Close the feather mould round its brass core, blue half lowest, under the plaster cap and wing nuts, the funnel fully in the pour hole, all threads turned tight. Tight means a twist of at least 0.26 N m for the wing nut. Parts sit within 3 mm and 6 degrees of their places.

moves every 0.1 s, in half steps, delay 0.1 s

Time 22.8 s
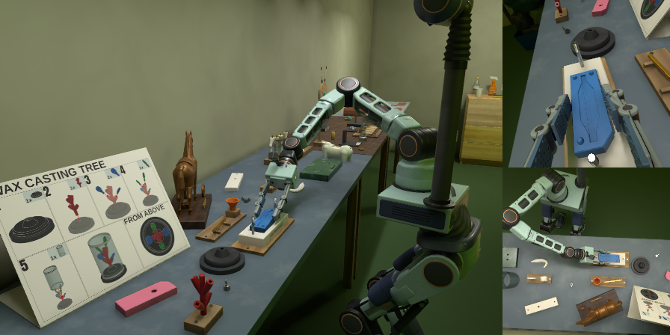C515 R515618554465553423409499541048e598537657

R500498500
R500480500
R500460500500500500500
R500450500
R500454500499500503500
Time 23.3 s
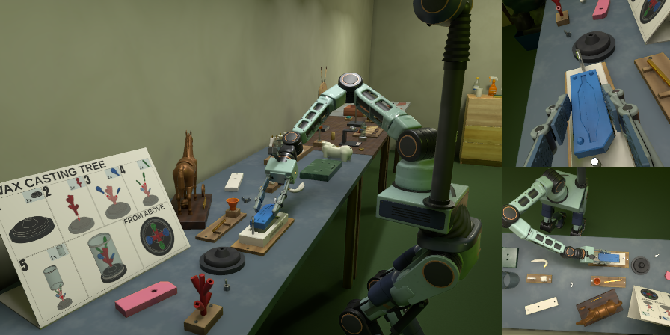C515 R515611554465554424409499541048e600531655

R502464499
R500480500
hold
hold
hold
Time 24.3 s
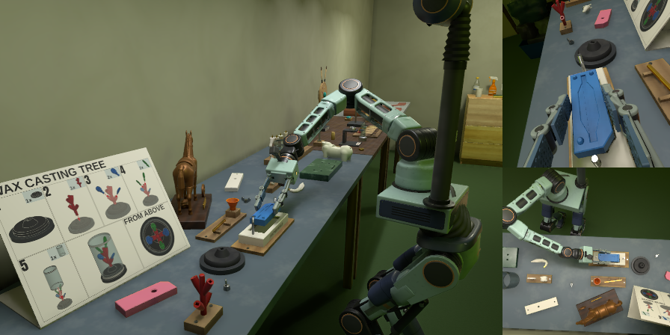C515 R516615554464547420409500541048e601541661

R501522502
R500518500
R502516499
R501512502
hold
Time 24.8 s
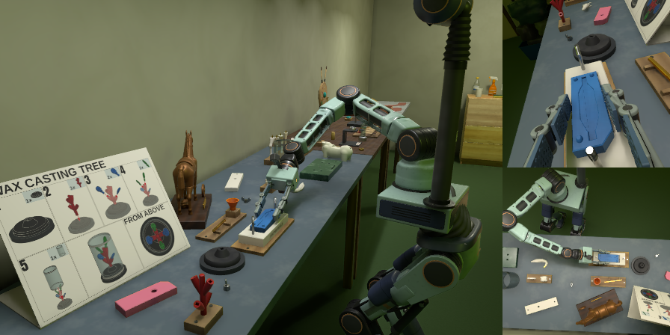C515 R516618554463546420409499541048e600545662

hold
R501500502501500497500
R500488500
R502478499500500500500e508488499
R502474499499498503500e510494502
R500484500e506498504
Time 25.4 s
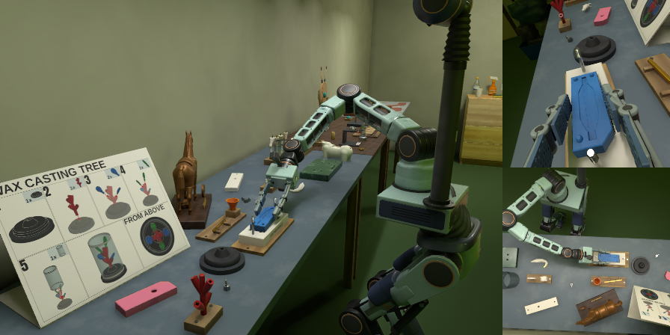C515 R516615554463547420409499541048e601543662

R498494501
hold
hold
R498506496493502503500
R494514492487504505500
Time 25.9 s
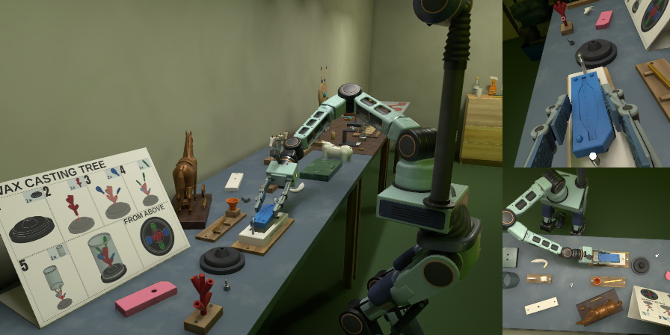C515 R516614554463546419409499541048e601545663

R495518493489504505500
R499518498
R502518499
R500516500
R500510500
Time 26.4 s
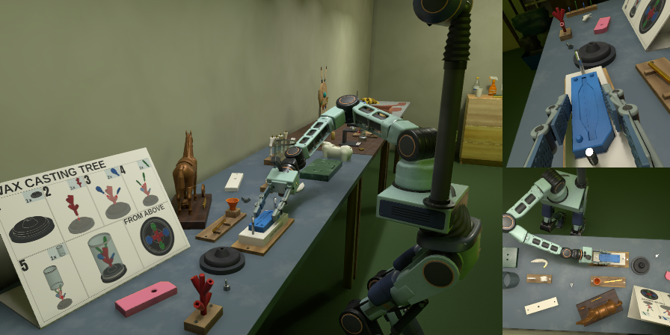C515 R515619553460540417410499543048e601555666

hold
hold
R500502500500500500515
hold
hold
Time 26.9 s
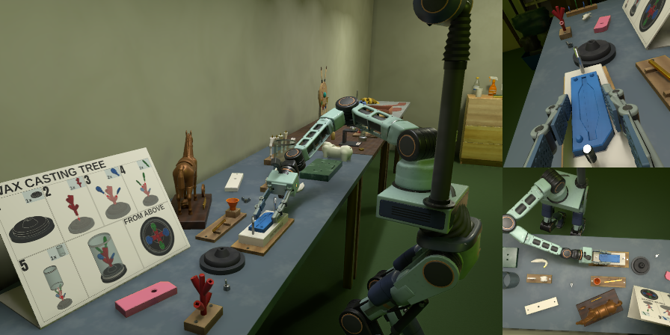C515 R515620553461539417410499543055e601556666

hold
R500488500
R500470500
R490450502504498498497
R468432507509494496500
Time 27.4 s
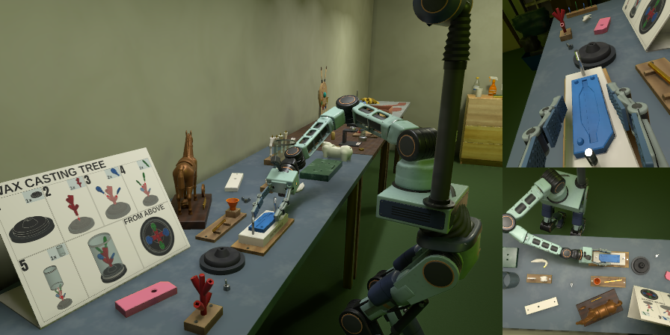C515 R515615553461540417409499543063e602550665

R445424508513492495494
R428424510517490493500
R418426512520490492495e454420415
R416428511520490492500
R418430512521490493496
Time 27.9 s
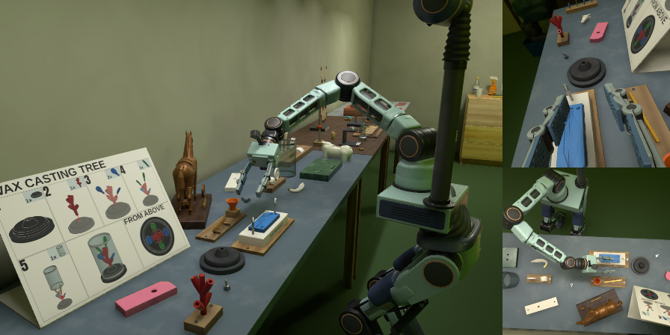C515 R497595556471554421406500534051e591526645

R420430511519490494500
R428454510517492495493
R443500509514494496500
R462548507508496499495
R481586506504500500500
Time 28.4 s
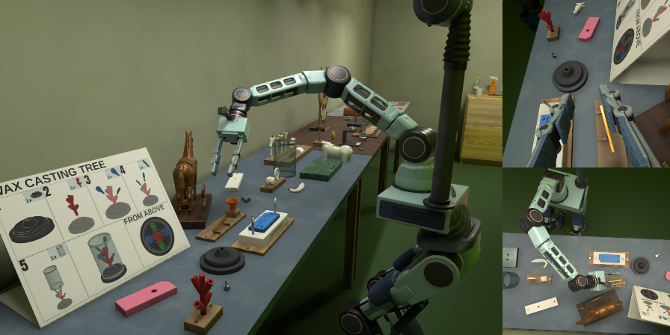C515 R479586558481568429403500526038e576528628

R493604503501502502496e484542518
R498604501e486546523
R498590501501502502500e487540516
R500564500e490528508
R500536500500502500500
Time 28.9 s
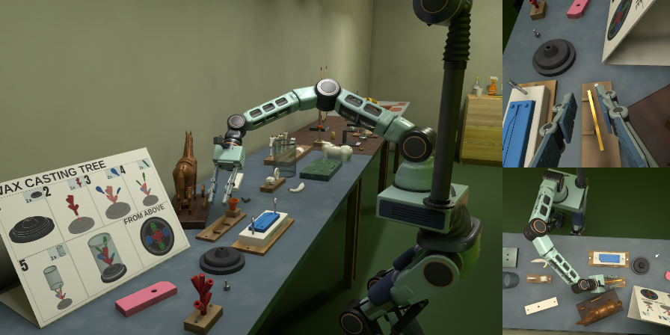C515 R477611559480568429404499526032e572539632

hold
R501502502500502500497
hold
hold
hold
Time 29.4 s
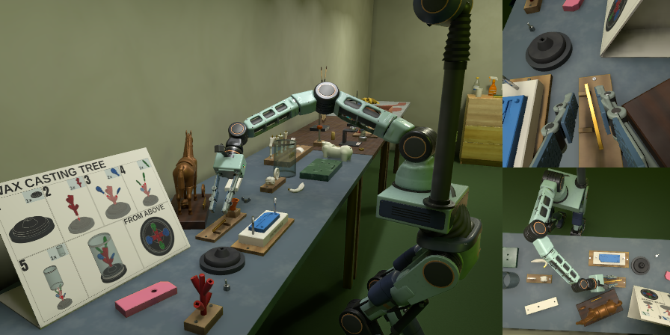C515 R478614559479568430404499527029e572540632

hold
R499512498500498500496
R499526498502498499491
R499538498502498499500
R499540498500498500500
R499536498
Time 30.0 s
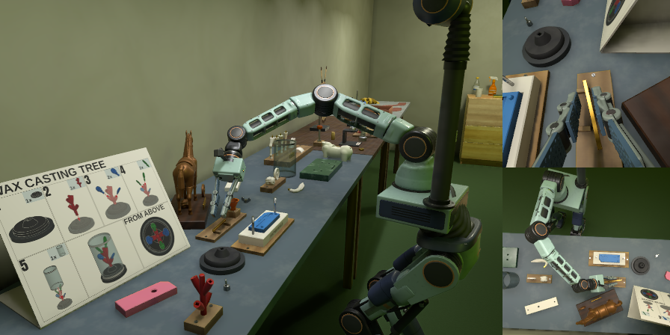C515 R478620558481568430403500526020e570544632

R498524501
R500512500
R500504500500500500497
hold
R500500500500500500483
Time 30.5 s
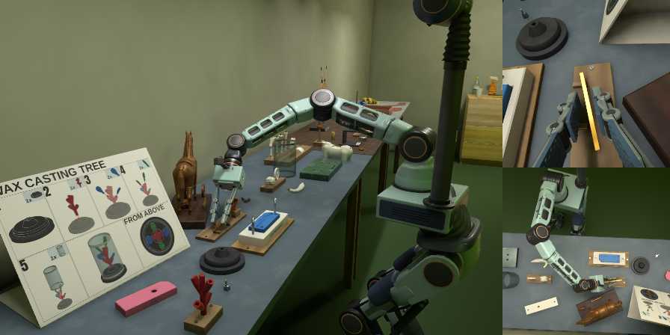C515 R477625558481568429403500526017e569546632

hold
hold
hold
R500496500
R500484500
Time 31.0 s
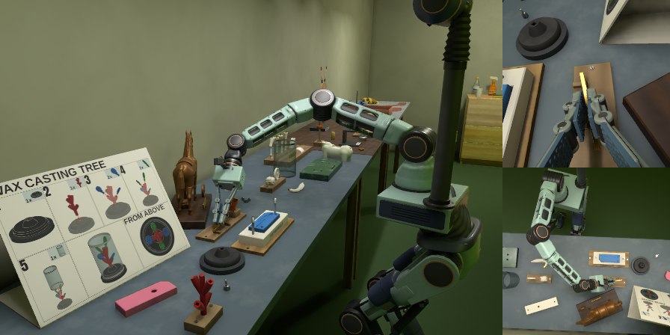C515 R477625558481568429403500526006e569546632

R504470500
R524456494502502499500
R549450488504506498500
R568450482506510498500e556420514
R578454480506510498500
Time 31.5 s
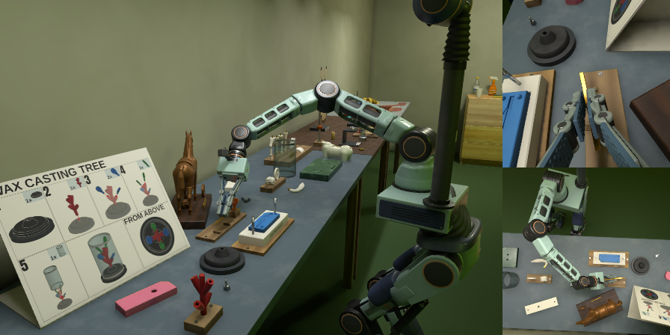C515 R483616557479569431404500528006e574536633

R582456479505510496500
R582456479505510496500
R578466480505510496500
R570476482505510496500
R553486487503506497500
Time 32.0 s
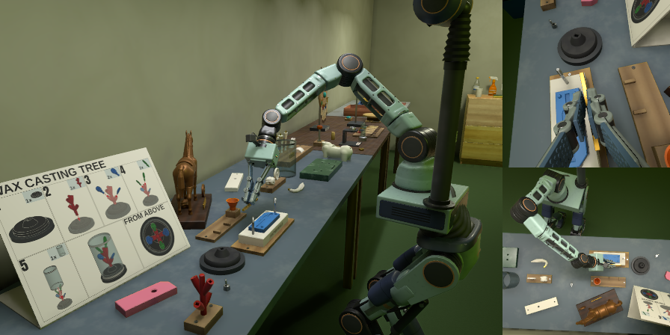C515 R507604551473574438408500540006e595510630

R536492492504502498500
R517498495
R504498498500500500500
hold
hold
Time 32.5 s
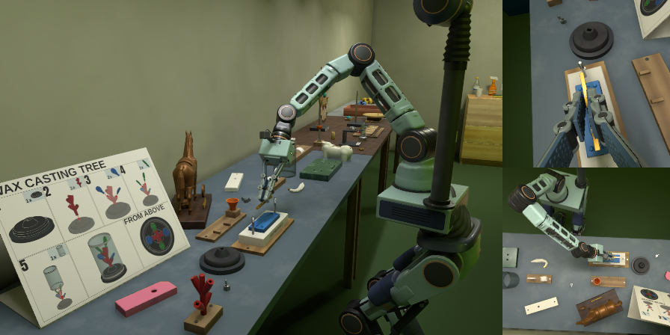C515 R513603550472575440409500542006e599506629

R500514500
R502530499499502498500
R502544499
R500550500500502500500
R500544500
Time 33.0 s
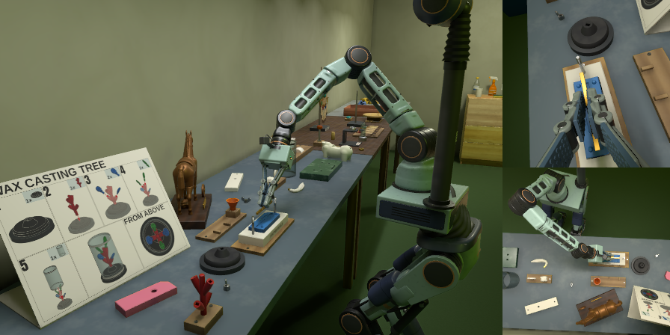C515 R513610550473575440409501543006e595510630

R502534499
R502522499
R500516500
hold
hold
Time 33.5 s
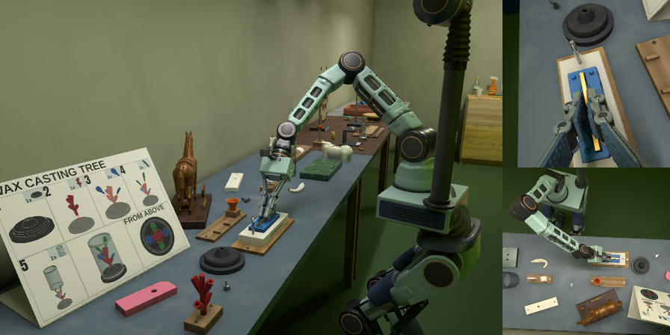C515 R513617549472575440410501543006e592513631

hold
R500500500
R500500500500500500510
hold
hold
hold
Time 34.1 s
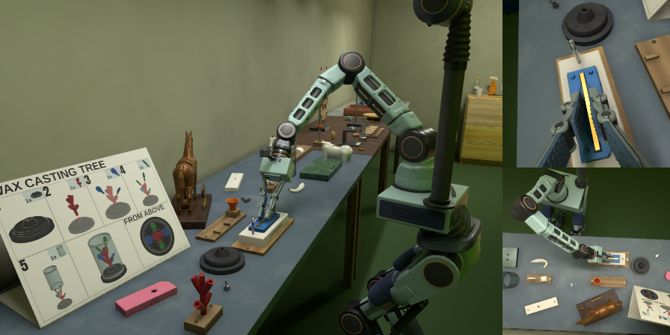C515 R513617549472575440410500543016e592513631

R500500500
R500484500e508494503
R494466500500502500500
R466454501499508503500
R437452500494516502500
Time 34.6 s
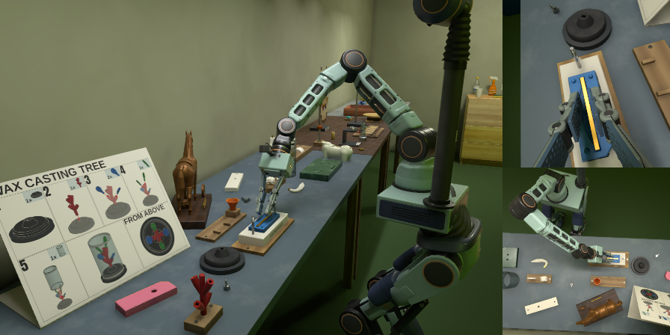C515 R510611550470575441411500545016e594511630

R420454501494520502500
R421456503495520504500
R438466502495516504500
R460478502497510503500
R481490501
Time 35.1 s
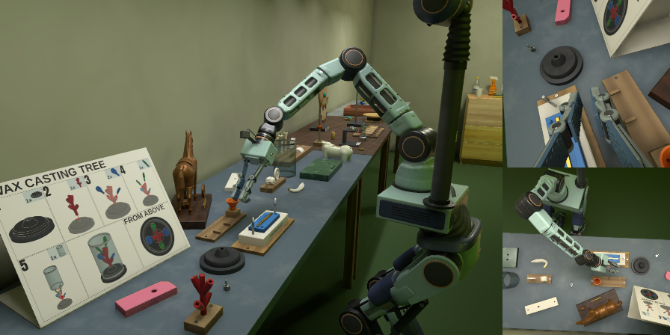C515 R493601550460571443419500558016e591510624

hold
R500500500
hold
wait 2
B500501504
B499507516
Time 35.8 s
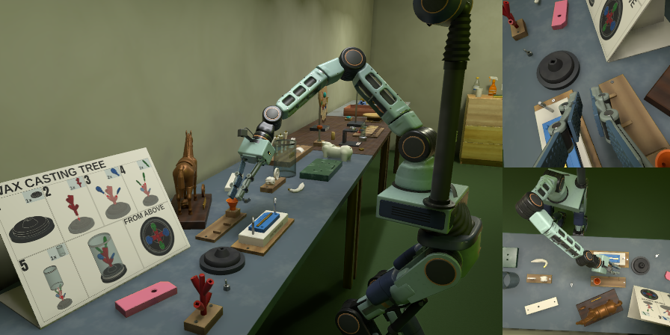C515 R492600550459571443419500558016e590510624

B499515532
B498523547
B497528559
B496531565
B496530565
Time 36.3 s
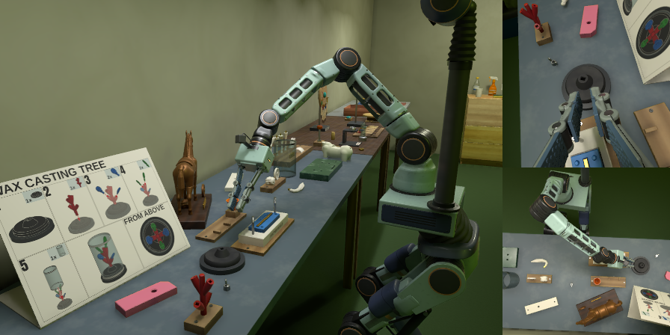C515 R494600516469571437410500544016e578510602

B497529562
B498525553
B498518539
B499510523
hold
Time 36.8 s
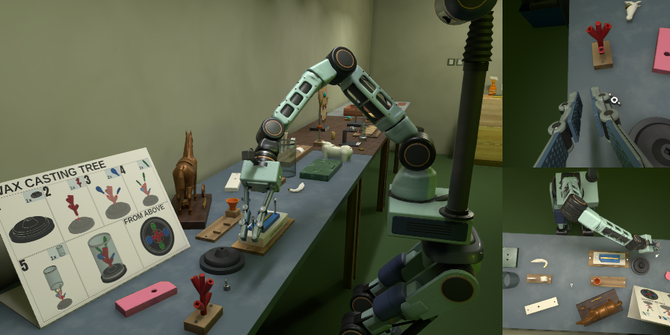C515 R504601475481571433404500526016e570509578

hold
hold
hold
hold
R483496496498504501503
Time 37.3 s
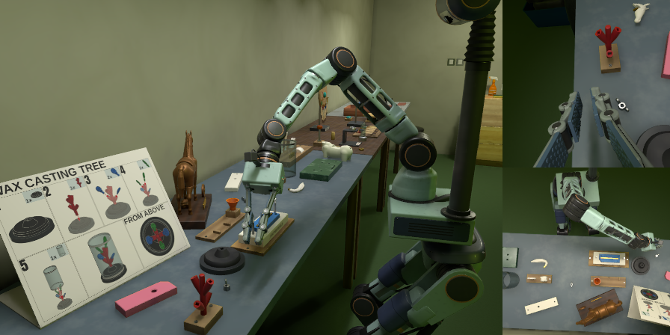C515 R504600475482571432403500526016e570510579

R463492494498508501512
R440486490496514502500
R420482485493520503512
R406478483493526503500
R400478483493526503514
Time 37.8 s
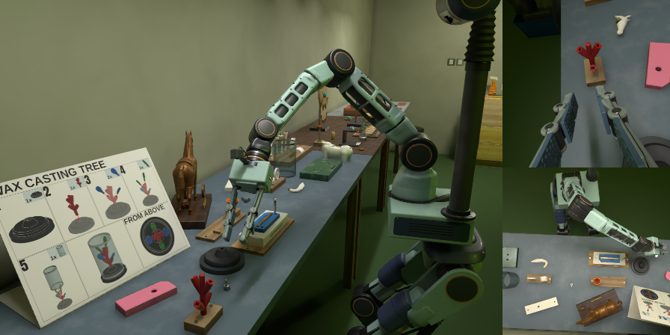C515 R489597472472568432407500538038e566512572

R399478481492526506500
R396484485492528506515
R395496483492528508500
R402512482494526507517
R411542485494524507500
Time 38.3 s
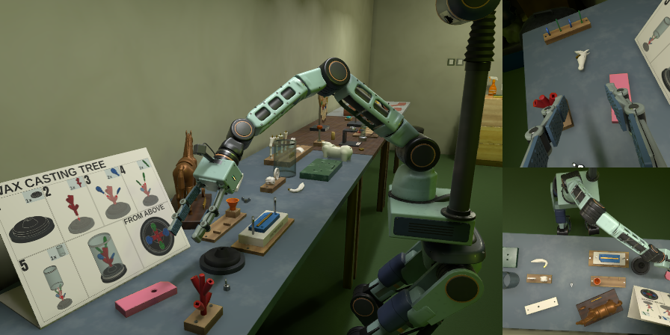C515 R461594467454562437419500559060e559520558

R427568487494522507513
R442582491495518504500
R456576492497512503504
R468560496500508504500
R481542497499506503500
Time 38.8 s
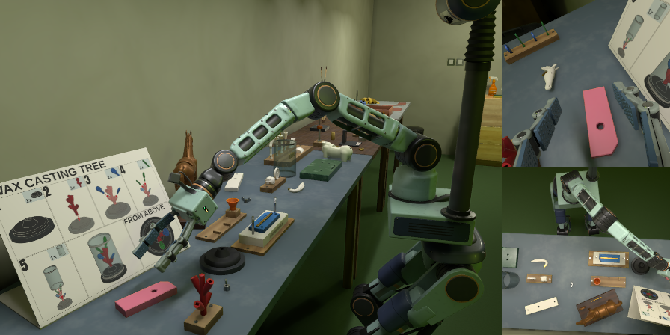C515 R445611464443558442429500570080e551536549

R491520499
hold
hold
hold
R502516499500500500493
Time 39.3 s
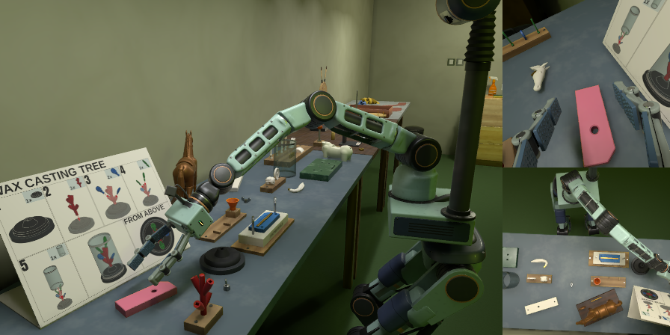C515 R443615464441557443431500572080e550539549

R504534498500500500485
R504552498
R502554499498500501494
R501546502
R501532502500500500500
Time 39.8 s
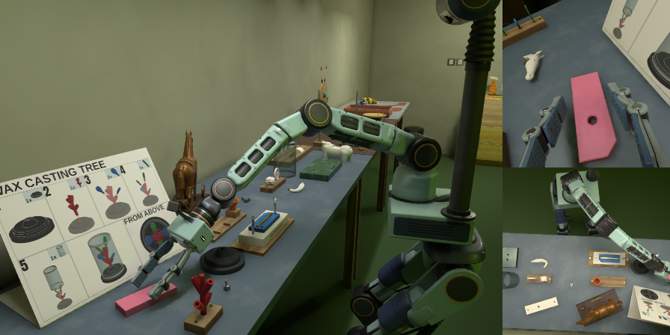C515 R443627463441557443431501572063e547546551

R502514499
hold
hold
R500500500500500500478
hold
hold
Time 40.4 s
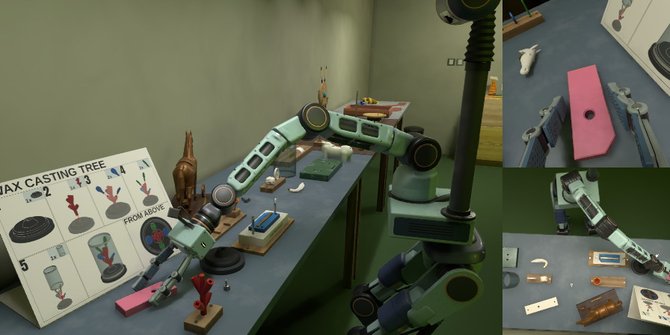C515 R443629463441557443431500572059e546548551

hold
hold
hold
R500496500
R501482502500500500490
R505466507
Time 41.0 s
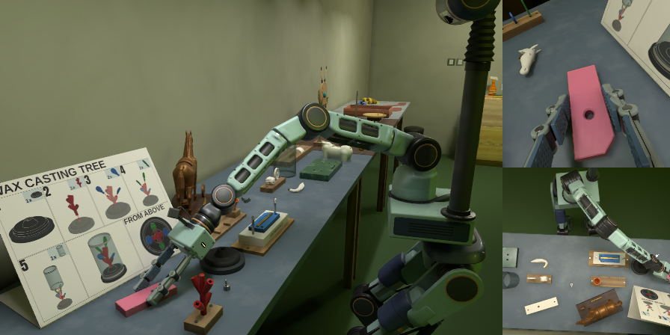C515 R443628463441557443431500572048e547546551

R524460531501496502500
R545462555500492500500
R556460572500490500500
R561462574499490498500
R564464575499490498500
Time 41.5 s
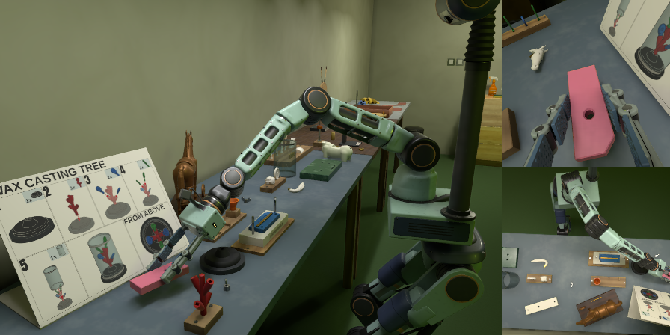C515 R453618476443557440427499569047e551533571

R565466577500490500500
R565468577500488500500
R565470577499488498500
R563472578499490498500
R565472577500490500500e555490596
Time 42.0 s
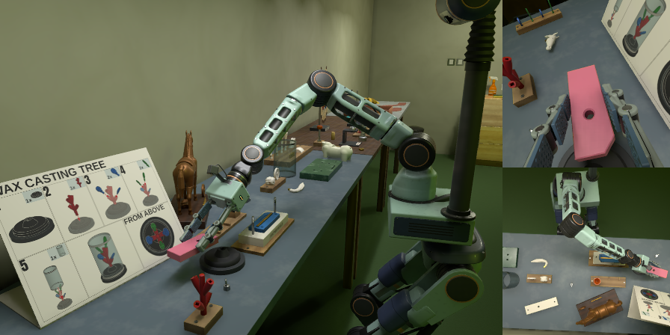C515 R471610497449557436421500562047e563525597

R565472577500488500500e561496594
R563472580497488499500e565498590
R565476579497490499500e570502586
R565482579500490500500e572506580
R568490580500488500500e575512577
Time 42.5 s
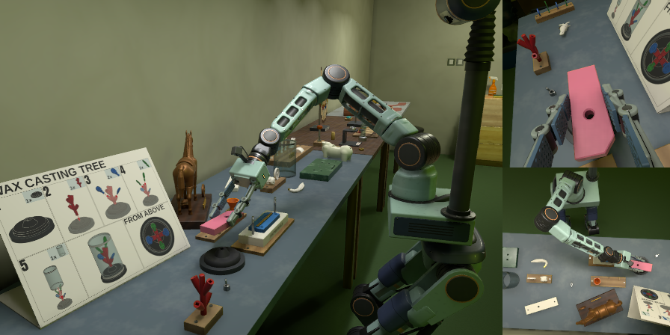C515 R488603518455557431416500555047e581524620

R568496580497488499500
R566500581497488499500
R566500581500488500500
R565498577500490500500
R557498569500492500500
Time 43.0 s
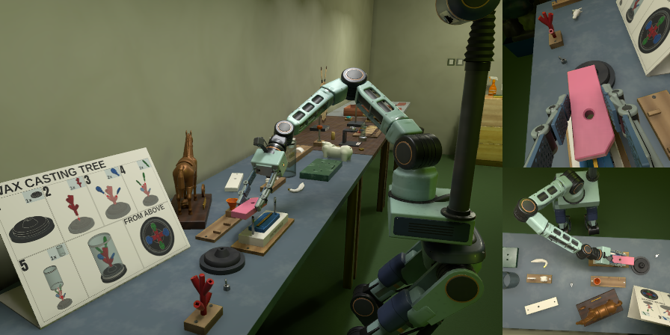C515 R506603540462557427411499546047e603528636

R544500553499492498500
R526500532e534518520
R511498517e519514514
R505498507e507506506
Re500500500
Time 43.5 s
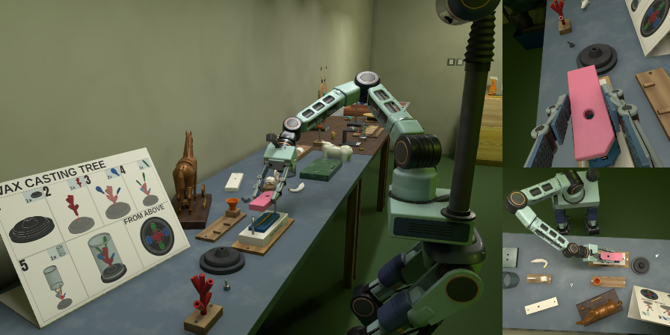C515 R515602551466557426409500542047e611531641

hold
hold
R498518501499500503500
R499536503
R497548503
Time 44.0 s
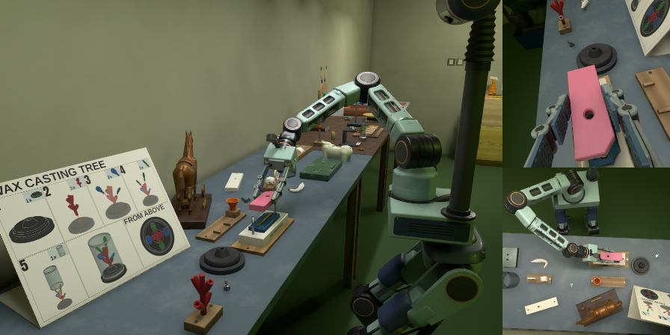C515 R514605551465557425409500542047e610534642

R499550503500502500500
R499540503
R501526502
R500518500
R500514500
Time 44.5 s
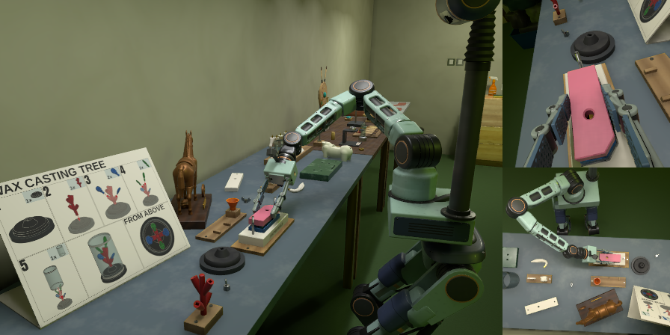C515 R514616551464556426410499543047e608539644

R500508500
hold
hold
R500500500
hold
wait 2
